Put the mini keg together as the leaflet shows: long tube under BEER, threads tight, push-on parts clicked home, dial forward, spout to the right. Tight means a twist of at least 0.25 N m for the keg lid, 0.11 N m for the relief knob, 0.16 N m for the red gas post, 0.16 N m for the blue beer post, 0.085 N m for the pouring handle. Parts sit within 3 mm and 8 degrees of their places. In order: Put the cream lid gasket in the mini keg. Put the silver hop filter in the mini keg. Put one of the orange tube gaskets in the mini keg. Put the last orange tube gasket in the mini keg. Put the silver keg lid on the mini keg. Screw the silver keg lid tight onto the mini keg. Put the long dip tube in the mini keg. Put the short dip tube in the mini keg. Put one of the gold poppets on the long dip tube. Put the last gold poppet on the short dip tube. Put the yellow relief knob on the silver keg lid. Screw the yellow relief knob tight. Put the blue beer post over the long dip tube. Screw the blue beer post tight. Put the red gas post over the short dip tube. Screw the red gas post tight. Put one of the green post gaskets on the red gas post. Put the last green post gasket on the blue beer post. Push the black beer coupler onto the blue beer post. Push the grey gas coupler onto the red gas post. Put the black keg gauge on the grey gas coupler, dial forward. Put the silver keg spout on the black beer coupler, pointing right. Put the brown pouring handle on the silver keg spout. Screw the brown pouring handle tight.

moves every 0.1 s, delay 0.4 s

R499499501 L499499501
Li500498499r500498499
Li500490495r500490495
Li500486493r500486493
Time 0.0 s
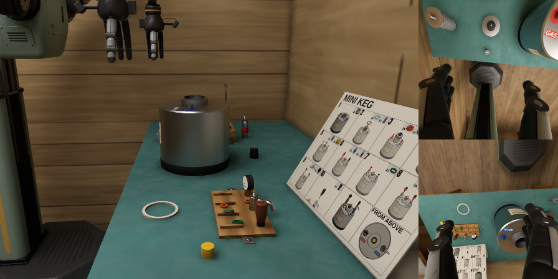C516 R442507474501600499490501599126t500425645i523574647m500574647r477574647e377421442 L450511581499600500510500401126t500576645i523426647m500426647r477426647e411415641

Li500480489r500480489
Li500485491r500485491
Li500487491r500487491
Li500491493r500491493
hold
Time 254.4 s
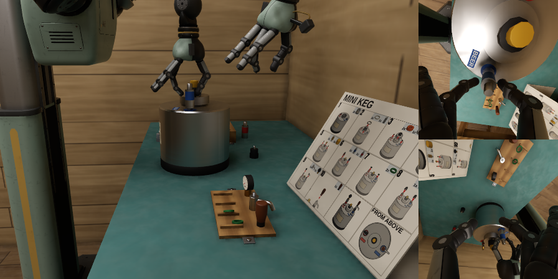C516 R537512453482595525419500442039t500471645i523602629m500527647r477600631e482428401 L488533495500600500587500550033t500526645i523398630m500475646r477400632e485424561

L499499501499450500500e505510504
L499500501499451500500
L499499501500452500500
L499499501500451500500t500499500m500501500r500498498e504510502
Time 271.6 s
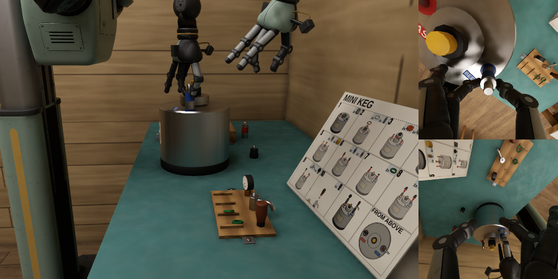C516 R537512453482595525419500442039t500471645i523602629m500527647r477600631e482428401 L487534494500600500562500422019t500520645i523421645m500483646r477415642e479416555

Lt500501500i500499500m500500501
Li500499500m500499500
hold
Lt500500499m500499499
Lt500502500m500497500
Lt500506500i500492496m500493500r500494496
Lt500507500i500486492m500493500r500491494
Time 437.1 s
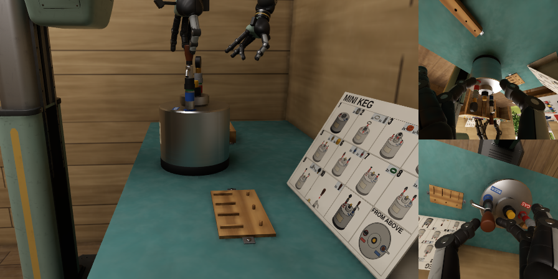C516 R489503495500600500435500576029t500476644i523592637m500523646r477590639e492402426 L542512576471589466576500435042t500531645i523398629m500471647r477399631e486420594

R498499499501448500500i500504496r500504497
R499499499501448500500r500504496
R499499499500448500500i500504496r500503497e496493503
R499499499500448500500
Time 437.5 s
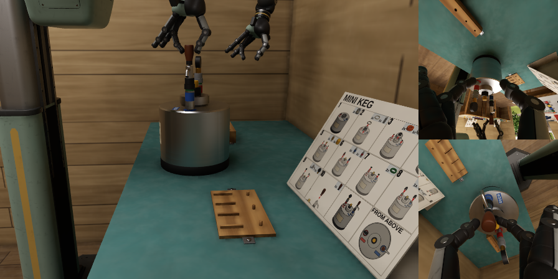C516 R489502494500600500400500506030t500475644i523599633m500523646r477599632e491399427 L542512576471589466576500435042t500531645i523398629m500471647r477399631e486420594

R499499499501448500500i500504496
R499499499501448500500e497493502
R499499499501449499500
R499499499501448499500m500499500
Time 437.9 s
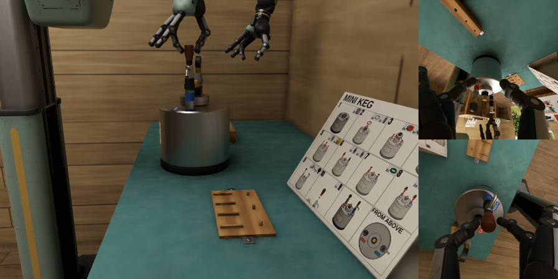C516 R489502494500600500420500440030t500475644i523599633m500523646r477602629e489396428 L542512575471589466576500435042t500531645i523398629m500471647r477399631e486420594

R499500499500448500500t500504500m500495500e496494504
R499500499500452500500
R499499500500470500500m500495500
R499499500500490500500t500504500m500495500
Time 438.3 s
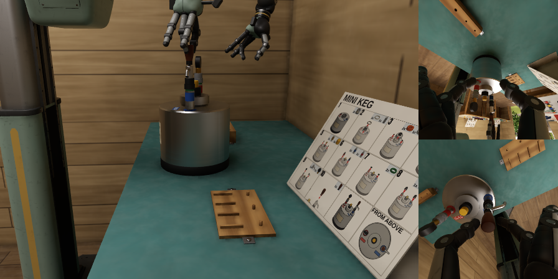C516 R489502494500600500496500400030t500475644i523598633m500523646r477602629e488393429 L541512575471589466576500435042t500531645i523398629m500471647r477399631e486420594

R499499499t500499500m500499499
R499499499500504500500t500505498i500503498m500490496r500498502
R499499499500522500500t500511496i500499500m500482492r500494505
R498500499500542500500t500516494i500496503m500477490e504506497
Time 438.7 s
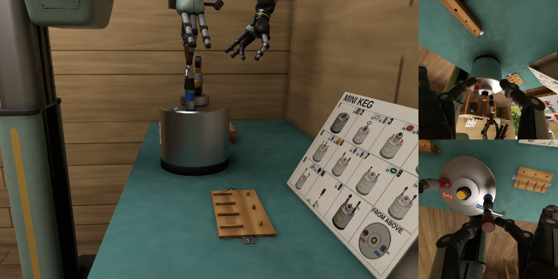C516 R489502494500600500533500406023t500479645i523598633m500519647r477602629e486391430 L541512576471589466576500435042t500531645i523398629m500471647r477399631e486420594

R498499499500551500500i500494505m500479491r500494505
R498499500500552500500i500494505m500478491r500494505
R498499500499552500500i500493505r500493505e504507499
R498499500499552500500r500493505
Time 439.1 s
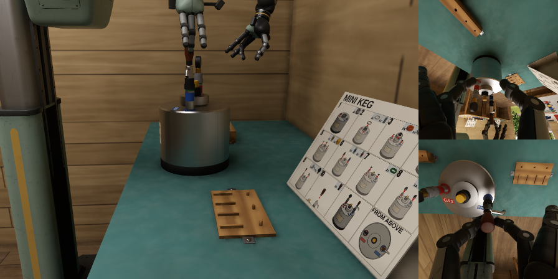C516 R489502494500600500490500401020t500480644i523596634m500517646r477598633e487392429 L542512575471589466576500435042t500531645i523398629m500471647r477399631e486420594

R498499500500552499500r500493504
R499499500500552500500i500496502r500493504e504506499
R499499501500552500500
R499499501499553500500i500495503r500494503
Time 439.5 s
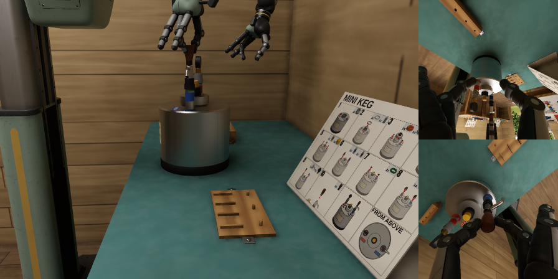C516 R489502494500600500422500438020t500480644i523589640m500517646r477590639e489395428 L542512575471589466576500435042t500531645i523398629m500471647r477399631e486420594

R499499501499553500500i500495503r500494503e504507499
R500499501500552500500
R500499501500552500500i500498501r500496502
R500499501500552500500e503506500
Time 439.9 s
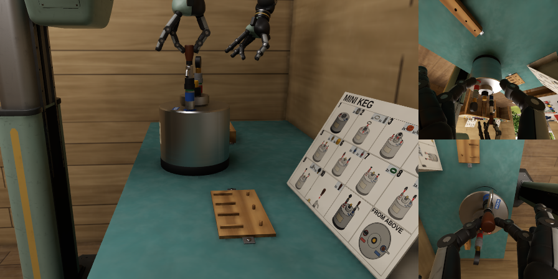C516 R489502494500600500400500502020t500480644i523586642m500517646r477584642e491398427 L541512575471589466576500435042t500531645i523398629m500471647r477399631e486420594

R500499501499552500500
R500499501499553500500
R501499500500552499500i500499500e503507498
R501499500500552499500
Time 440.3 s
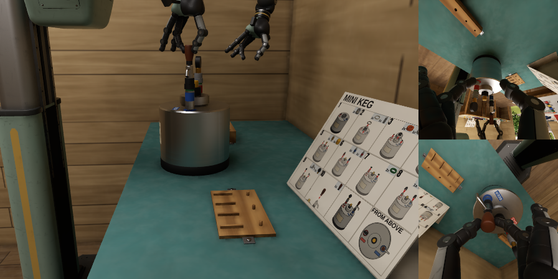C516 R489502494500600500440500580020t500480644i523582644m500517646r477579645e492401426 L541512575471589466576500435042t500531645i523398629m500471647r477399631e486420594

R501499500499552500500e503506499
R501500500499553500500i500497501
R501500499500552500500e502506499
R501499499500548500500
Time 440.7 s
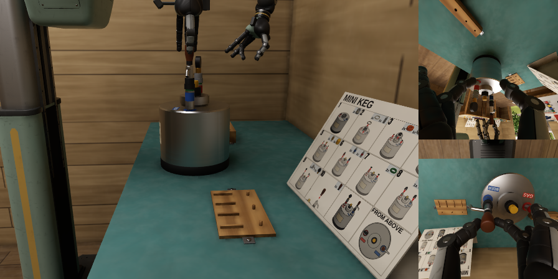C516 R489502495500600500505500600020t500480644i523581644m500517646r477578645e493404426 L541512575471589466576500435042t500531645i523398629m500471647r477399631e486420594

R500499499500530500500
R500499499500511500500
hold
hold
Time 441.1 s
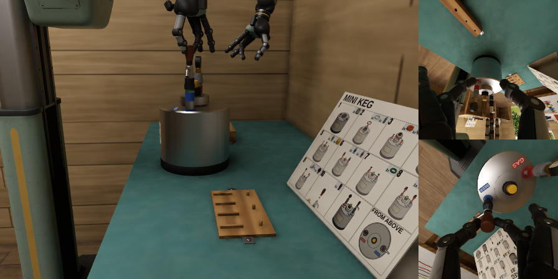C516 R489502495500600500573500568020t500479644i523578645m500516646r477578645e494406425 L541512576471589466576500435042t500531645i523398629m500471647r477399631e487420594

Rt500508497m500489496
Rt500500499m500499500
Rt500499500m500501500
hold
Rt500500499m500501500
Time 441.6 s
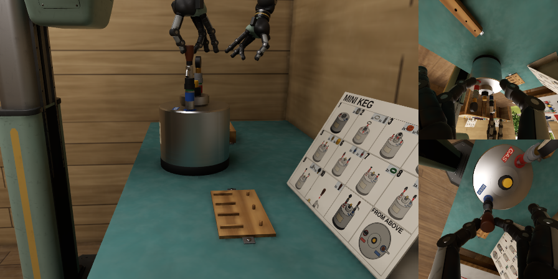C516 R489502495500600500580500560023t500477644i523578645m500518646r477578645e495407425 L541512576471589466576500435042t500531645i523398629m500471647r477399631e486420594

Rt500499500m500501500
R499500499t500498500m500503500
hold
Rt500498500m500502500
Rt500499500
R498499499500488500500i500504498m500501500r500504498
R498499499500467499500i500513493m500502500r500514492
R498499500501453499500i500514492m500503500r500519489e497493502
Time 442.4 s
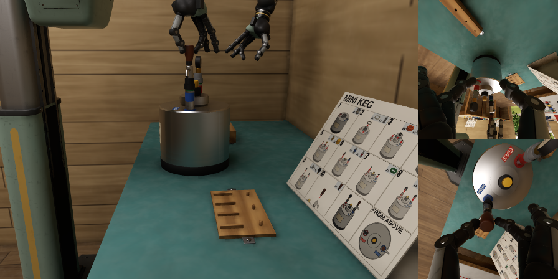C516 R490503495500600500580500560028t500475644i523578645m500521646r477578645e495407425 L542512575471589466576500435042t500531645i523398629m500471647r477399631e486420594

R498499500501449500500i500514492r500517489
R498500499500448500500i500512492r500511491
R499500499500447500500i500510492r500506494e498495502
R499499499500448500500r500504496
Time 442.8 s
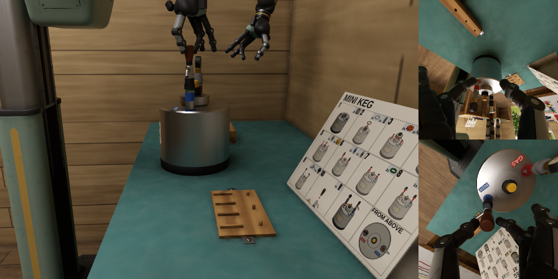C516 R489502495500600501539499592031t500475644i523590639m500523646r477593637e494405426 L542512575471589466576500435042t500531645i523398629m500471647r477399631e486420594

R498499499501448500500
R498499499501447500500i500503498e497494502
R499499499500448500500i500502498
R499500499500448500500i500504496r500501500
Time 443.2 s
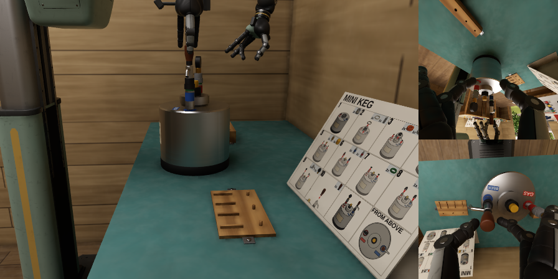C516 R489502495500600500470500595032t500475644i523599632m500524646r477600630e493403426 L542512576471589466576500435042t500531645i523398629m500471647r477399631e486420594

R499500499501448500500e497495501
R499499499501448500500
R498499499501448499500i500501499
R498499499501448499500e497494502
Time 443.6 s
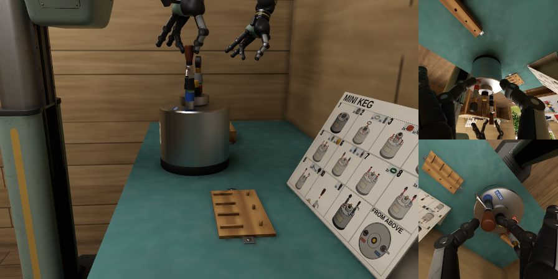C516 R489503495500600500407500536032t500475644i523601630m500524646r477603629e492400427 L541512576471589466576500435042t500531645i523398629m500471647r477399631e486420594

R499499499500447500500
R499499499500448500500
R499500499501448500500e496494502
R499500499501448500500
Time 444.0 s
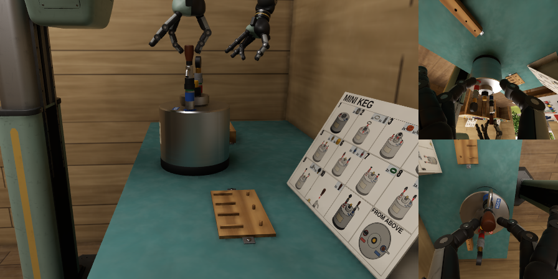C516 R489502494500600500406501467032t500475644i523602629m500524646r477603629e490397428 L542512575471589466576500435042t500531645i523398629m500471647r477399631e486420594

R499499499501449500500
R499499499501448500500t500502500m500497500e496494503
R499499499500447500500t500504500m500496500
R499499499500459499500
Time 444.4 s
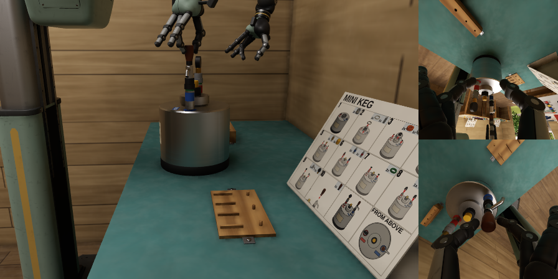C516 R489503494500600500466500406032t500475644i523602629m500524646r477603629e488394429 L542512576471589466576500435042t500531645i523398629m500471647r477399631e486420594

R499499500501481500500t500504501m500496501
Rt500504501m500496501
R499500499500500500500t500504500m500495500
R499500499500512499500t500502499m500495498
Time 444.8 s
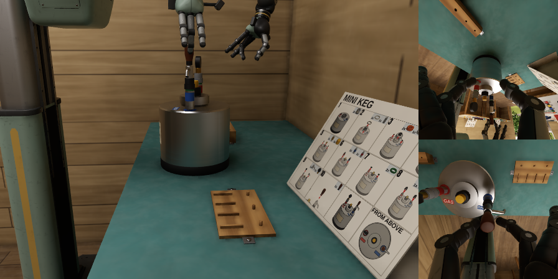C516 R489502494500600500532500405025t500478644i523602629m500520646r477603629e487391430 L541512576471589466576500435042t500531645i523398629m500471647r477399631e486420594

R499500499500533500500t500508497i500497503m500487495r500498502
R499500499500548500500t500513495i500494505m500479491r500494505e503506498
R499500499499552500500t500515494i500494505m500478490r500492506
R498499499499552500500t500515494i500494505m500478490r500493506
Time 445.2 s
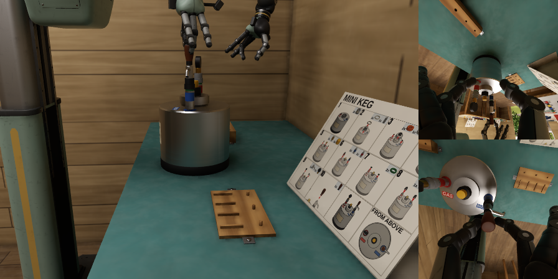C516 R489502494500600500519500402022t500479645i523602629m500518647r477603629e487392430 L541512576471589466576500435042t500531645i523398629m500471647r477399631e486420594

R498499500500553500500i500494505r500494505
R498499500500553500500i500493505r500493505e504506499
R498499500499553500500i500493505
R499499500499552500500i500493504r500497502
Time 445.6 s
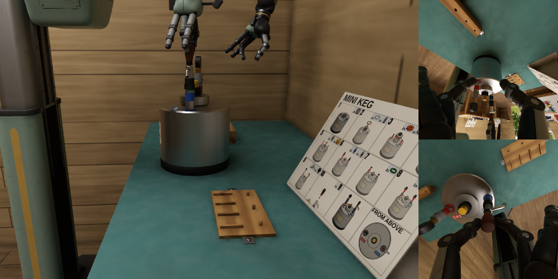C516 R489503494500600500453500412020t500480644i523597634m500517646r477595635e488395429 L541512576471589466576500435042t500531645i523398629m500471647r477399631e486420594

R499499500500552500500i500493504r500501499e503507498
R499499500500552500500
R499499500500552500500i500494503
R499499501500552500500e504507499
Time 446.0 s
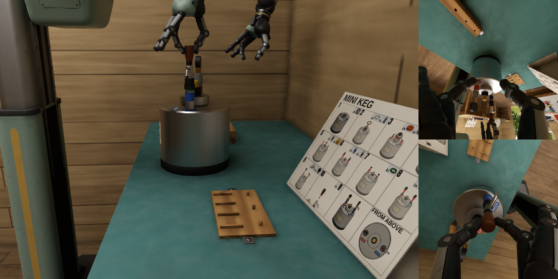C516 R489503494500600500401500483020t500480644i523588640m500517646r477586642e490397428 L541512575471589466576500435042t500531645i523398629m500471647r477399631e486420594

R499499501499552500500i500495502
R499499501499552500500i500496502
R500499500500552500500e502506499
R500499500500553500500
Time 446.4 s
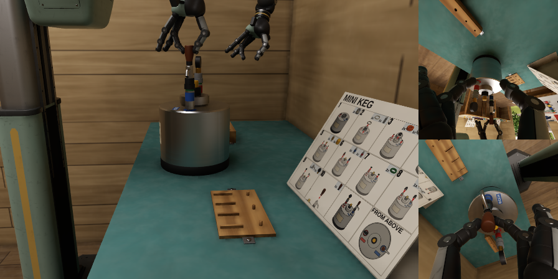C516 R489503494500600500413500550020t500480644i523582643m500517646r477584643e492400427 L541512575471589466576500435042t500531645i523398629m500471647r477399631e486420594

R500499500500552500500
R500499500500552500500e503507499
R500499500499552500500
R500499500499552500500
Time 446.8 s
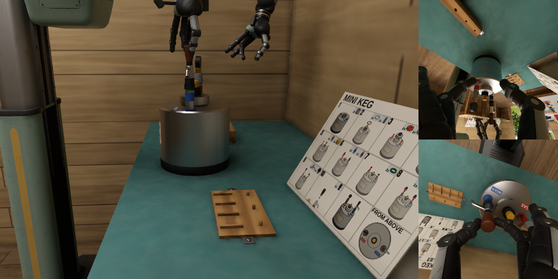C516 R489503495500600500476500597020t500480644i523578645m500517646r477584643e493403426 L541512575471589466576500435042t500531645i523398629m500471647r477399631e486420594

R500499500500552500500e502506498
R500499499500541500500
R500499499500519500500
hold
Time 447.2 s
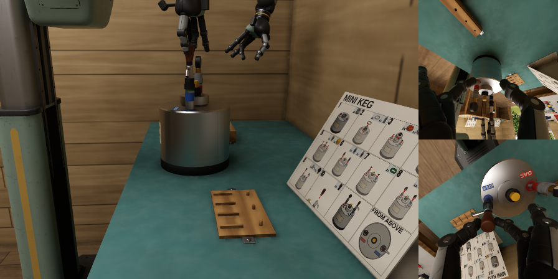C516 R489503495500600500561500580019t500480644i523578645m500517646r477584643e494406426 L541512576471589466576500435042t500531645i523398629m500471647r477399631e486420594

hold
Rt500511496m500484494r500504498
Rt500504499m500494498r500501499
Rt500499500m500501500r500499500
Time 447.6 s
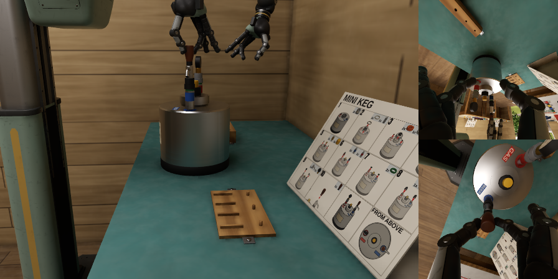C516 R489503495500600500580500560020t500480644i523578645m500517646r477584643e495407425 L541512575471589466576500435042t500531645i523398629m500471647r477399631e486420594

Rr500499501
Rm500501500r500497502
Rt500500499m500501500
Rt500497500i500504498m500504500r500503498
hold
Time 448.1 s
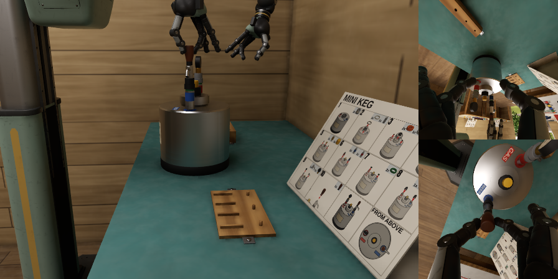C516 R489503495500600500580500561023t500478645i523578645m500518646r477584643e495407425 L541512576471589466576500435042t500531645i523398629m500471647r477399631e486420594

Rt500497500i500504498r500505497
Rt500499500r500501499
R498500499500497500500i500510494m500501500r500508495
R498500499500478500500i500514492m500501500r500510493
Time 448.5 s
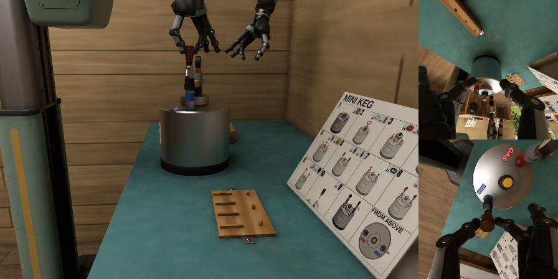C516 R489503495500600500580500561028t500476645i523580644m500521646r477585642e495407425 L542512575471589466576500435042t500531645i523398629m500471647r477399631e486420594

R498499500500458500500i500515490r500511492e499495501
R499499500501450500500i500512491m500501500r500508494
R498499500501448500500i500505496r500505496e497494501
R498500499501448500500i500507494r500504496
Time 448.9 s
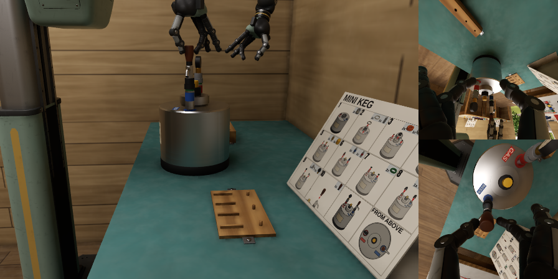C516 R489503495500600500575500566031t500475645i523586641m500523646r477590639e495407425 L542512576471589466576500435042t500531645i523398629m500471647r477399631e486420594

R498499499500448499500i500504496r500504497
R498499499500447499500i500503497e498493503
R499500499501448500500
R499500499501448500500e497494501
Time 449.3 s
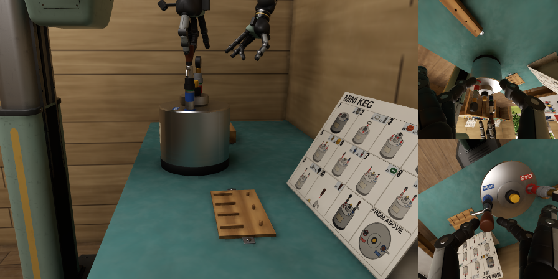C516 R489503495500600500500500600032t500475645i523599632m500524647r477600632e493404426 L541512576471589466576500435042t500531645i523398629m500471647r477399631e486420594

R499499499500448500500
R498499499500448500500
R498499499501448500500e497495501
R499499499501448500500
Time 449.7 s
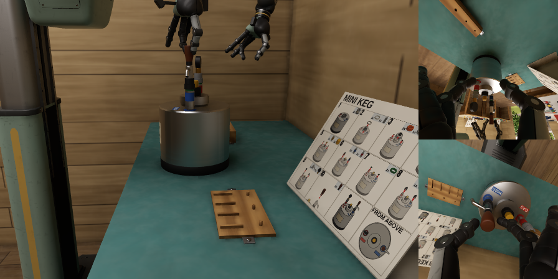C516 R489503495500600501428500569032t500475645i523602629m500524647r477602630e492401427 L541512576471589466576500435042t500531645i523398629m500471647r477399631e486420594

R499500499500448500500
R499500499501447499500e496494503
R499499499501448499500
R499499498500448500500
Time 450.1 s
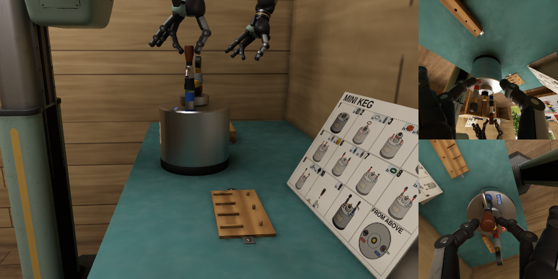C516 R489503495500600500400500507032t500475645i523602629m500524647r477602629e491398427 L542512576471589466576500435042t500531645i523398629m500471647r477399631e486420594

R499499499500448500500e497494502
R499499499501448500500
R499499499501448500500t500501500m500498500
R500499499501448500500t500504500m500495500e496493503
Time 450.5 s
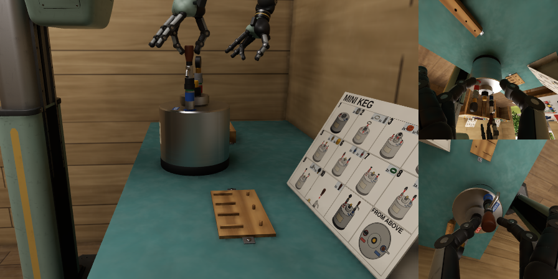C516 R489503494500600500433500426032t500475645i523602629m500524647r477602629e489396428 L541512576471589466576500435042t500531645i523398629m500471647r477399631e486420594

R499500499500451500500
R499500499500470500500t500504500m500495500
R499499500501490500500t500504500m500495500
Rt500499500m500495500
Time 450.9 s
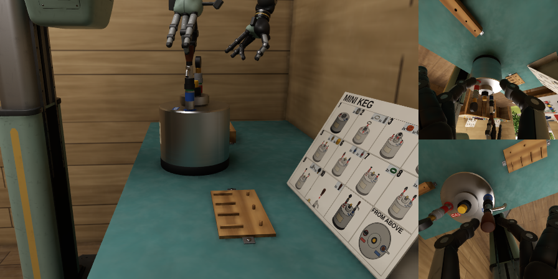C516 R489503494500600500496500400031t500475645i523602629m500523647r477602629e487392429 L541512576471589466576500435042t500531645i523398629m500471647r477399631e486420594

R499499499500504499500t500504498i500499501m500492497r500499501
R499499499499522500500t500510496i500495505m500484493r500494505
R498500500500542500500t500516494i500494505m500479490
R498499500500551500500i500494505r500494505e504507497
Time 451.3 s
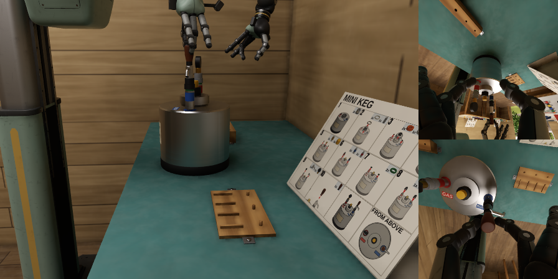C516 R489503494500600500533500406023t500478645i523602629m500519647r477602629e487392430 L541512576471589466576500435042t500531645i523398629m500471647r477399631e486420594

R498499499500552500500i500494505m500479491r500494505
R498499500499552500500i500494505r500494505
R498499500499552500500t500514495i500493505r500493505e504506500
R499499500500552500500
